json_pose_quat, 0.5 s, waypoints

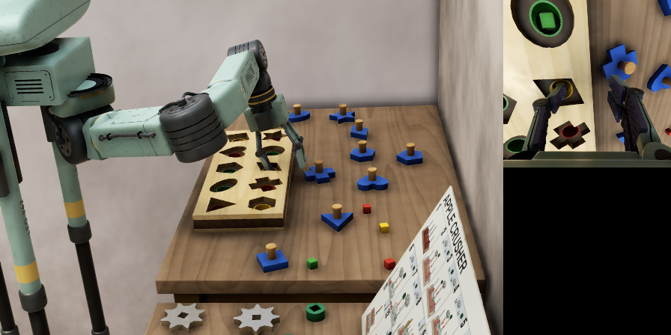R 605 148 50, 25 0 -97, 97 -3 25, 66. Base. Camera 830 -1421 751, -17 90 -41, 99 15 -8
{"arm": {"position": [0.605, 0.148, 0.050], "rotation": [0.090, 0.711, 0.691, 0.091], "gripper": 0.066}, "base": [0.000, 0.000, 0.000]}

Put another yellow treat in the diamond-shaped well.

{"arm": {"position": [0.606, 0.143, 0.053], "rotation": [0.098, 0.740, 0.659, 0.085]}}
